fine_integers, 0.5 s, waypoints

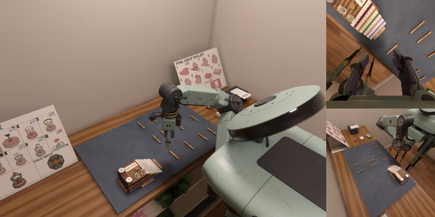R 491 56 996, 0 0 -100, 70 -71 0, 60. Base. Camera -26 522 1685, 62 -51 -60, -64 -77 1
49083,5632,99644,29067,11891,41,5952,0,0,0

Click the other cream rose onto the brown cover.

done
